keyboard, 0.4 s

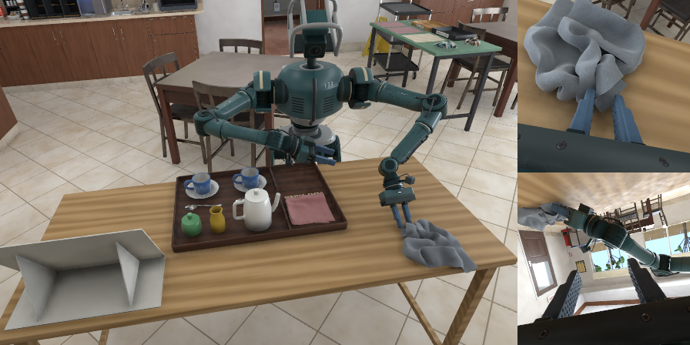R 234 654 1057, 95 29 -10, 10 0 99, 61. L 476 840 904, 14 62 -77, -98 0 -18, 24. Base. Camera 863, -2 56 83, 100 4 0

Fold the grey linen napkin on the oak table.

R> f1 L> d1 x3
